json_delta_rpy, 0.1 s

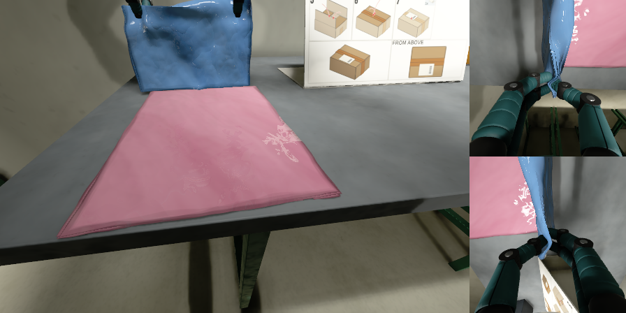R 597 -67 144, 1 0 -100, 100 -1 1, 0, tips 0 -7 145, 12 4 146, -12 5 146. L 599 112 142, 0 1 -100, -100 1 0, 0, tips 0 12 145, 12 -2 146, -12 -1 146. Base. Head -7 40. Camera 181 -10 129, 76 -9 -65, -12 -99 0

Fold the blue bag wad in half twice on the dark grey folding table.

{"right": {"position": {"x": -12.0, "y": -0.2, "z": 5.7}}, "left": {"position": {"x": -11.6, "y": -0.2, "z": 6.4}, "rotation": {"roll": 0.0, "pitch": -0.2, "yaw": 0.1}}}
